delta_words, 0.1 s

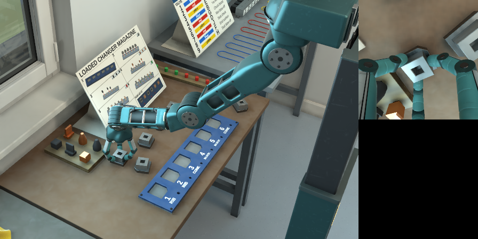R -154 1236 1305, 0 100 0, 13 0 -99, 39, tips 0 -29 152, 21 12 150, -26 15 152. Base. Camera 1264, 3 63 77, 100 -5 0

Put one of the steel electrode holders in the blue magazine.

R right 0 close 15t500520490i480489490m526485485
